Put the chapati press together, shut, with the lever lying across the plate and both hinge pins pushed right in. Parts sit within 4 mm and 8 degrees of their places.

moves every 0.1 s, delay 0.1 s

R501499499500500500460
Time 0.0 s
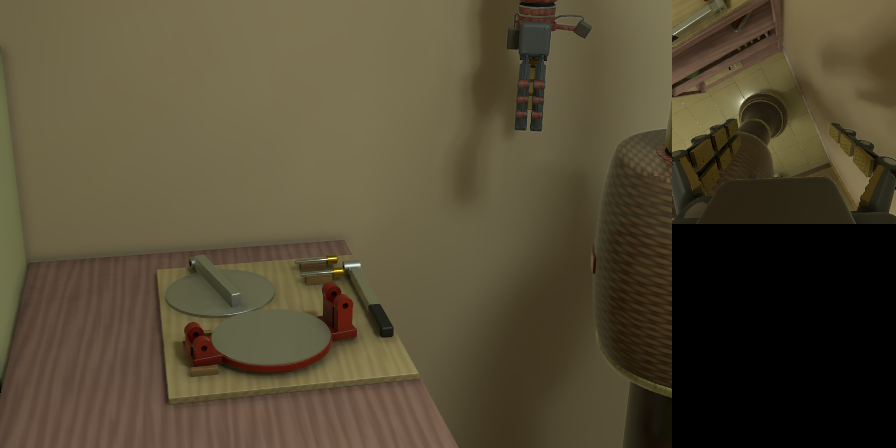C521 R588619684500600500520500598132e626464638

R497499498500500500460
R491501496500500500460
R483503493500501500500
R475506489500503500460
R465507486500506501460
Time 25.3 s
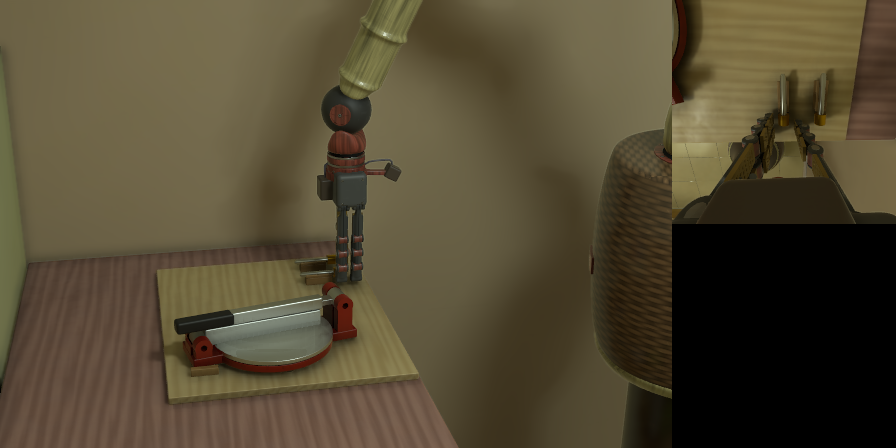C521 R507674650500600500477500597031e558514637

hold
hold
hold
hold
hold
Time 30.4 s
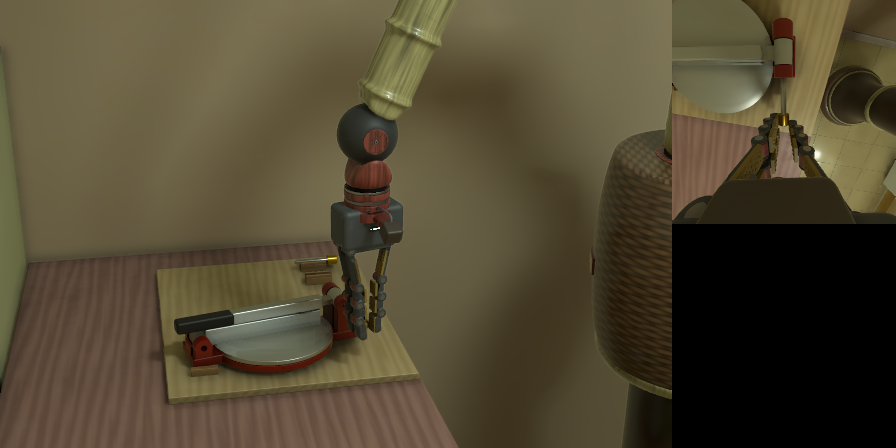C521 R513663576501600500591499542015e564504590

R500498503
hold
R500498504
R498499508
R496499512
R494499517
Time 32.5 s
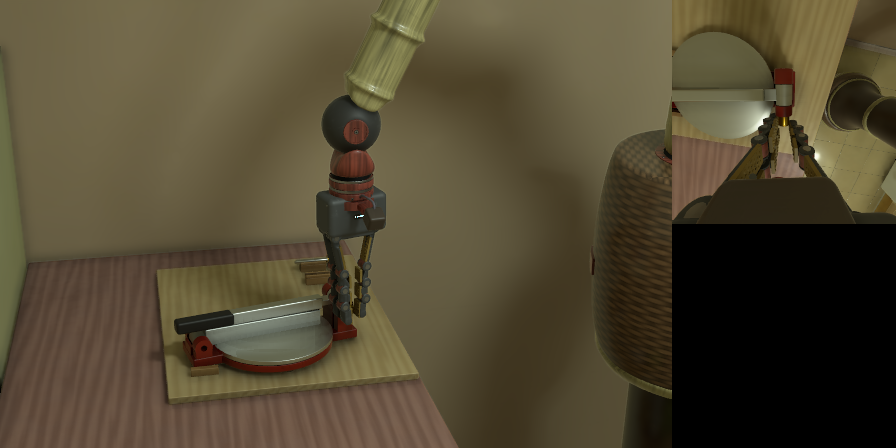C521 R508663588501600500590499543016e562505598

R501498500
hold
hold
hold
hold
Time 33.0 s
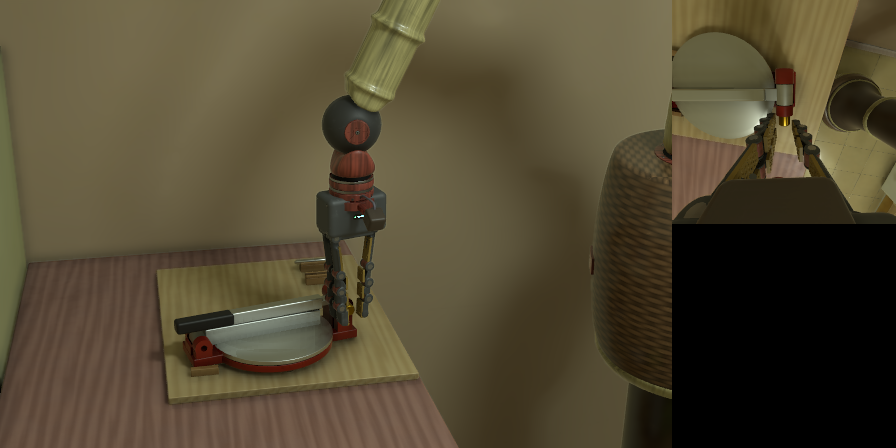C521 R508663588500600500590500543025e562504598

hold
R502499501
hold
R502498501
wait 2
R501492501500500500507
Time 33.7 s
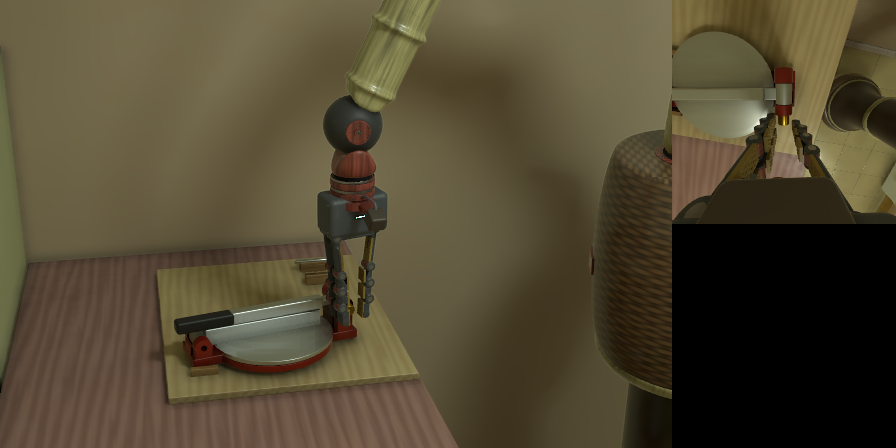C521 R508663588500600500590500543025e562504598

R501486501
R501480503500498500500
R502479507500494500500
R500479521500487500500
R498481536500480500500
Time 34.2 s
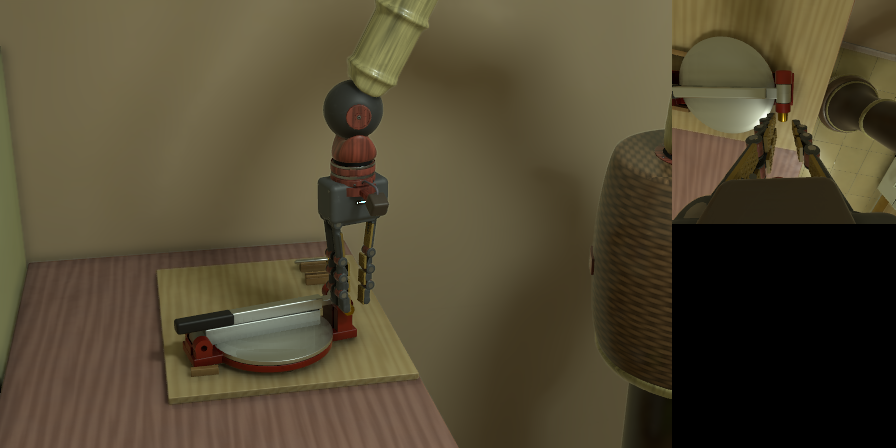C521 R508657589500600500589499546026e565500599

R498491550500474500500
R497501556500472500500
R498508558500471500500
R497509558500471500500
R498509557501470500500
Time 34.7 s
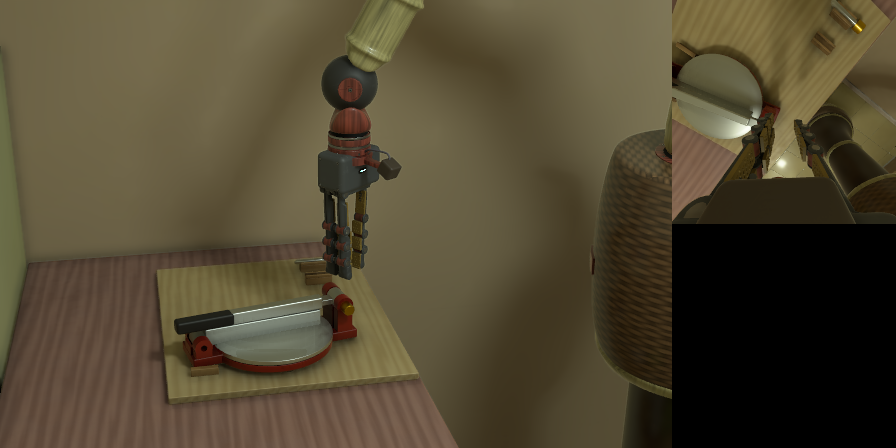C521 R507655613500600500561500579032e565498613

R499509558501470500500
R499509558501470501500
R498509558501471501500
R498510555501472500500
R497509551501474500500
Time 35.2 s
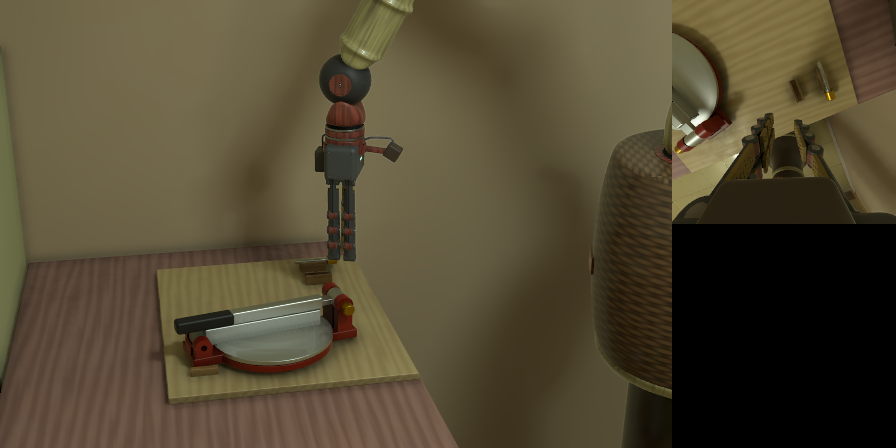C521 R506660642500600499513501599032e563503631

R499509542501478500500
R500508532501483501500
R500506521501489501500
R501505514501494500500
R500505508
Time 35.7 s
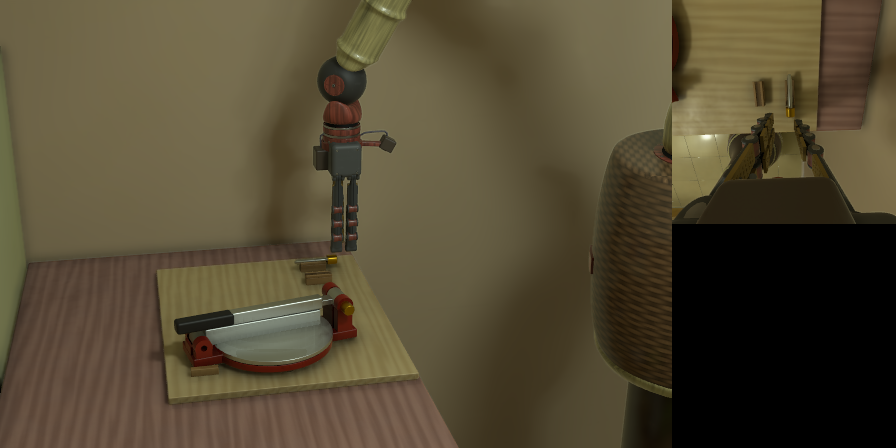C521 R505665662500600500478500598032e562509642

R500504505
R501502502
hold
hold
hold
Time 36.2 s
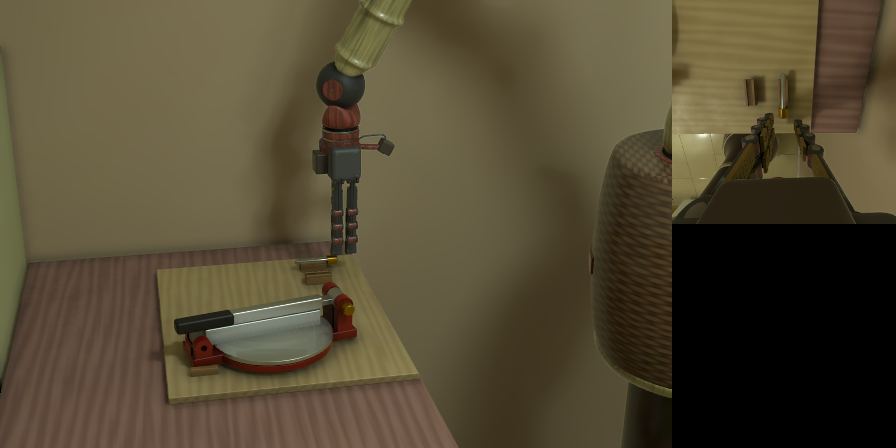C521 R504667664500600500476500597032e561512644

hold
hold
R500499499
Re494502503
hold
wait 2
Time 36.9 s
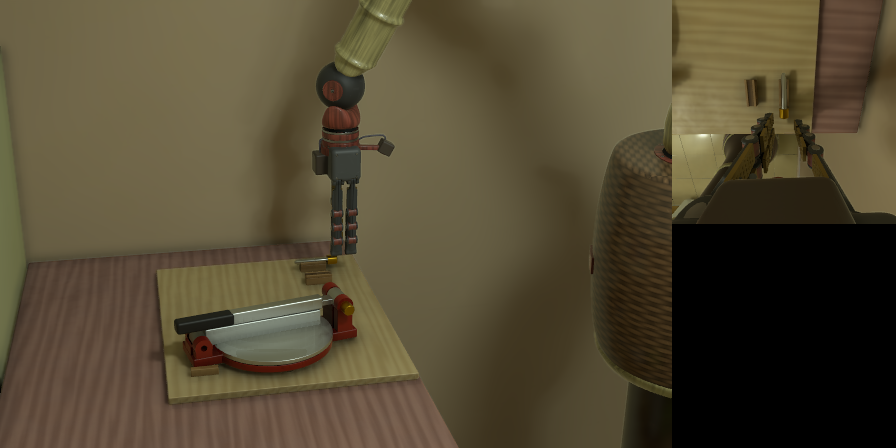C521 R504668664500600500477500597032e560512644

R501502500
R501506500
R501510500499501500500
R501510500
R501510500
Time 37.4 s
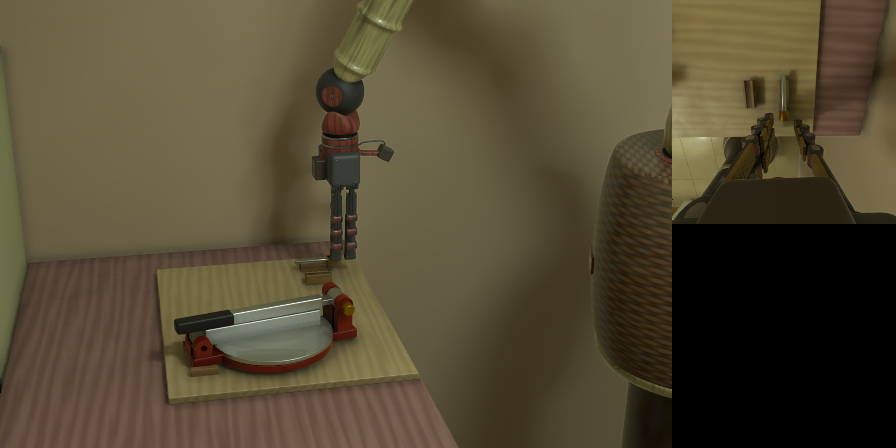C521 R504671664501600500477501597032e559514644

R501506500
R501503500
R501501500
hold
hold
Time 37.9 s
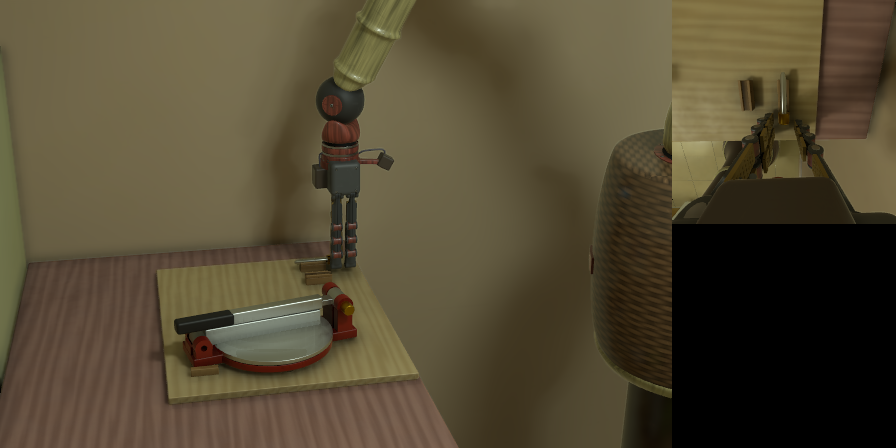C521 R504674664500600499477501597032e558516645

hold
R501498500500500501468
hold
hold
hold
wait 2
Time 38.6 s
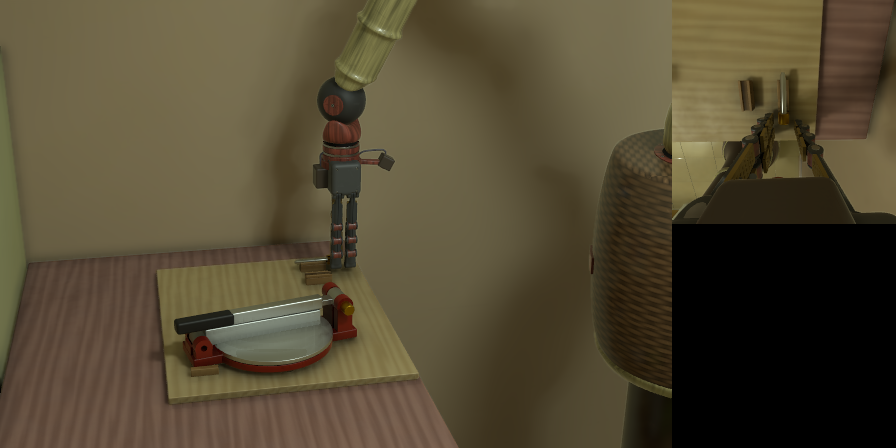C521 R504674664500600499477500597028e558516645

hold
hold
hold
hold
hold
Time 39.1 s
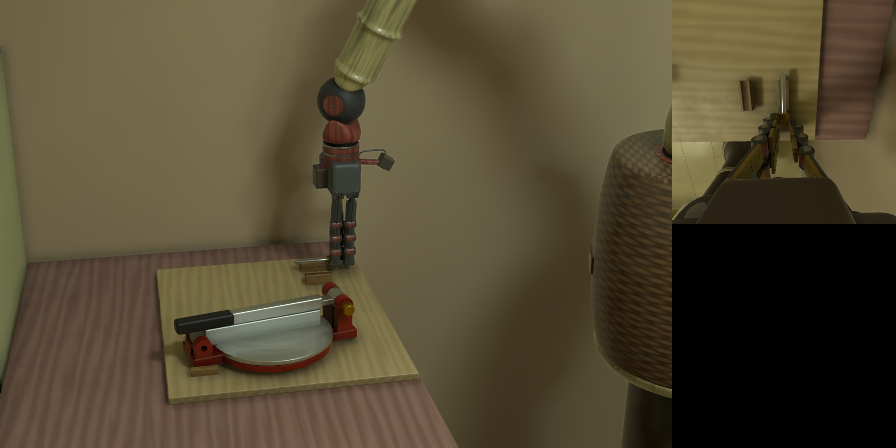C521 R504674664500600499477500597015e558516645

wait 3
R501492500
R501485499
R500476497500503500500
R499471493500506500500
R494466482500511500500
R490466468500514499500
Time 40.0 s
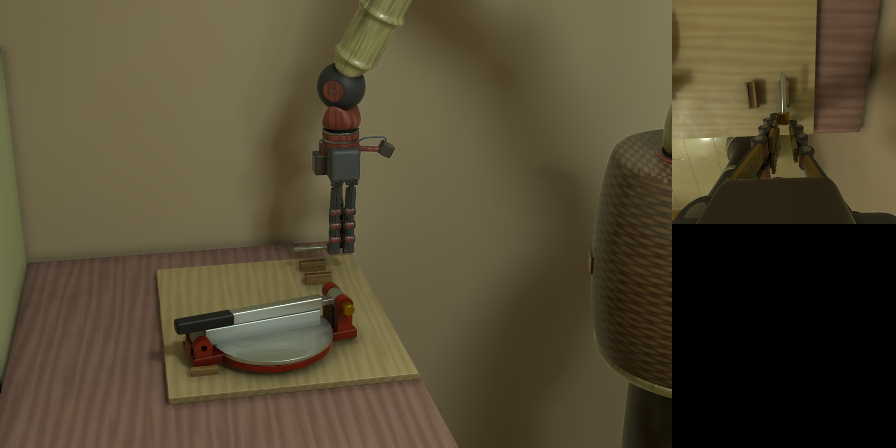C521 R504666663499600500481500598015e561510643

R486475455500516499500
R484486448500517500500
R482494446500517500500
R482497446499517500500
R483498446499517500500
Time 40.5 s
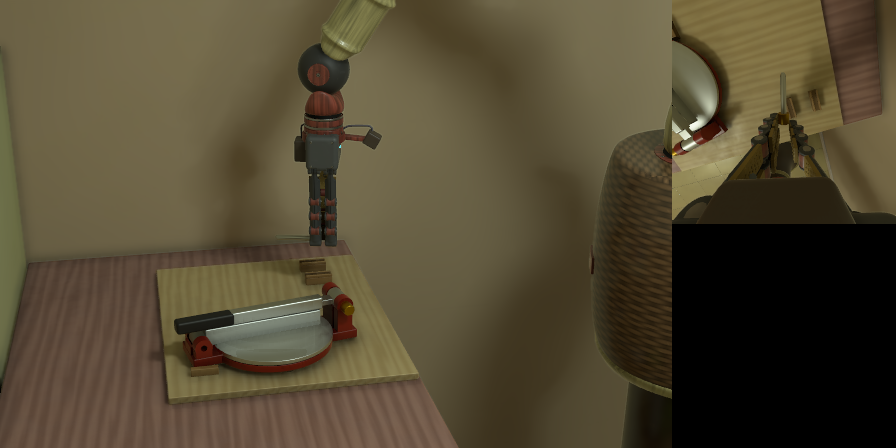C521 R495656638500600501512499599015e559505626

R483497446499517501500
R484497446499517501500
R484498446499517501500
R483497447499517501500
R483497447499517501500
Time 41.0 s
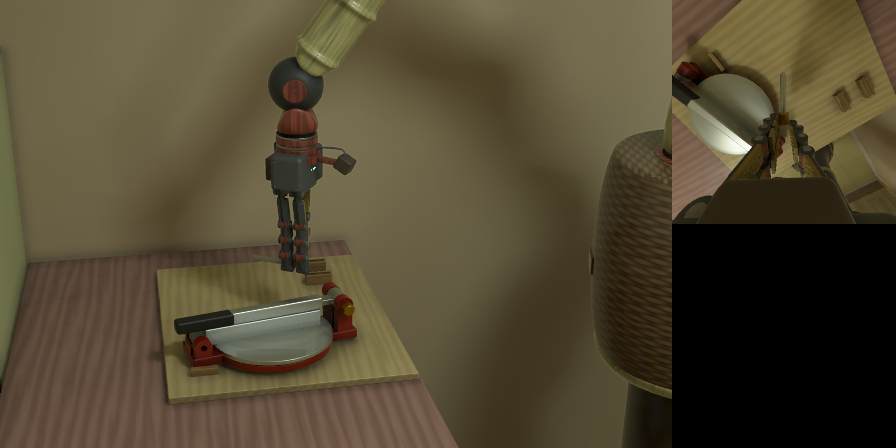C521 R485656610500600501541499591015e555508610

R483497447499517500500
R483498446499517500500
R483497446500516501500
R484497447500516501500
R484497447499517501500
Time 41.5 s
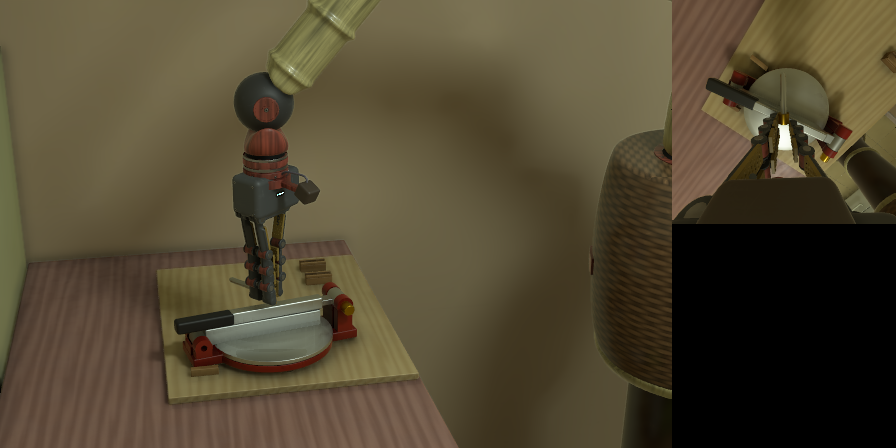C521 R476656585500600501564499577015e552514597

R483498447499517501500
R483503449499517501500
R484508452499516501500
R487518463499515500500
R491525475499512501500
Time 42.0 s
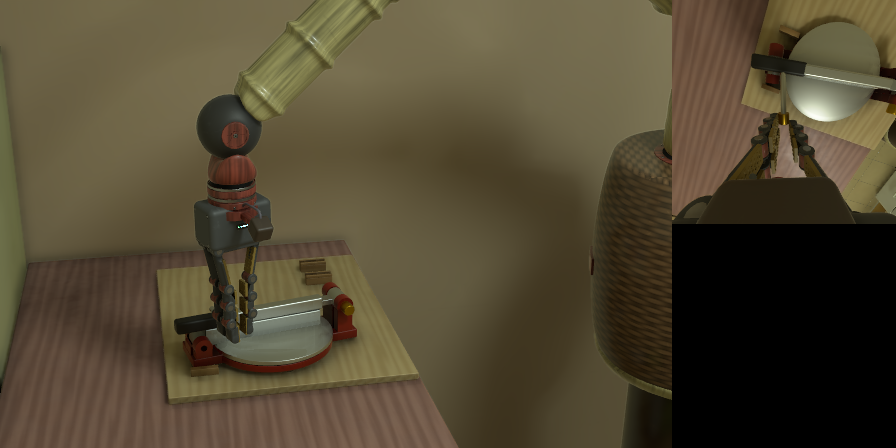C521 R467657558500600501584499554015e549525583

R496525488499509501500
R499518497499505501500
R500510501500502501500
R501507502
R502504501
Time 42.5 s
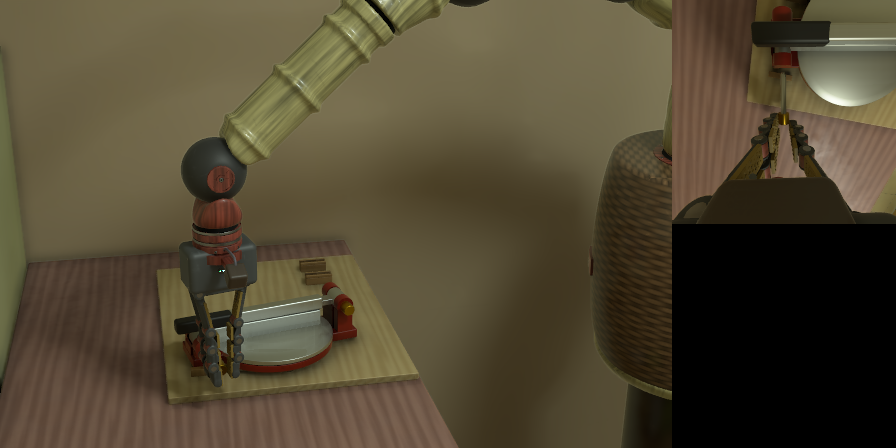C521 R464668551500600500591500542015e546537579

R502502501500500500500
hold
hold
hold
hold
hold
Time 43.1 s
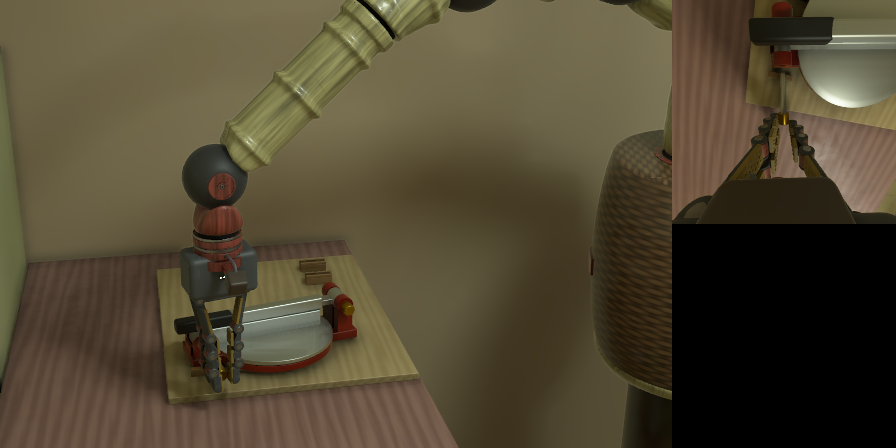C521 R464670551500600501591500542015e545539579

hold
R502497502
hold
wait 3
R500498502
R499498504500501500500
